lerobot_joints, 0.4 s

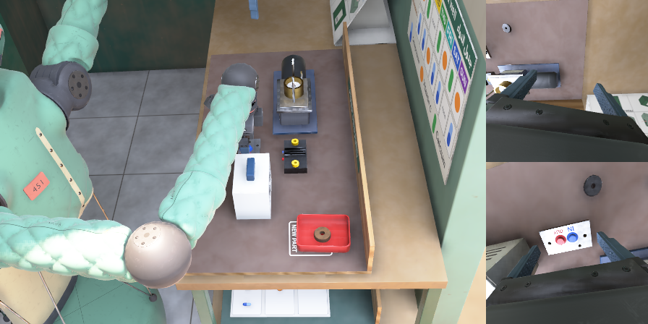R joints 102 5 -91 101 -78 87 -99, 593 256 51, 0 0 -100, -26 97 0, 110. L joints 16 113 -1 111 117 -96 19, 533 619 238, 0 0 -100, 0 100 0, 110. Torso joints 474. Camera 1005 -724 1125, -27 62 -73, 95 31 -9
{"right_j1.pos": 102.3, "right_j2.pos": 4.7, "right_j3.pos": -91.2, "right_j4.pos": 100.8, "right_j5.pos": -78.2, "right_j6.pos": 87.3, "right_j7.pos": -99.3, "right_grip.pos": 100, "left_j1.pos": 16.3, "left_j2.pos": 113.3, "left_j3.pos": -0.9, "left_j4.pos": 110.7, "left_j5.pos": 116.6, "left_j6.pos": -96.4, "left_j7.pos": 18.7, "left_grip.pos": 100, "t1.pos": 474.0}

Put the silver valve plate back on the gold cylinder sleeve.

{"right_j1.pos": 100.9, "right_j2.pos": 4.7, "right_j3.pos": -92.5, "right_j4.pos": 101.4, "right_j5.pos": -80.0, "right_j6.pos": 86.0, "right_j7.pos": -98.9, "right_grip.pos": 100, "left_j1.pos": 16.3, "left_j2.pos": 113.3, "left_j3.pos": -0.9, "left_j4.pos": 110.7, "left_j5.pos": 116.6, "left_j6.pos": -96.4, "left_j7.pos": 18.7, "left_grip.pos": 100, "t1.pos": 474.1}
